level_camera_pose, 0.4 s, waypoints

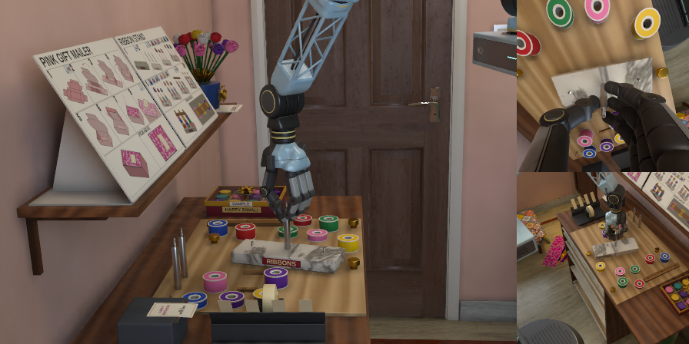R 44 537 1684, 0 100 0, 81 0 -58, 11, tips 0 -17 175, 30 11 176, 0 17 179, -30 10 176. Camera 680, -1 25 97, 100 4 0
R511634671500600500581500442011t500500500i500500500m500500500r500500500

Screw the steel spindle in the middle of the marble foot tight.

R511634671500600500582500443013t500499500i500501500m500501500r500501500
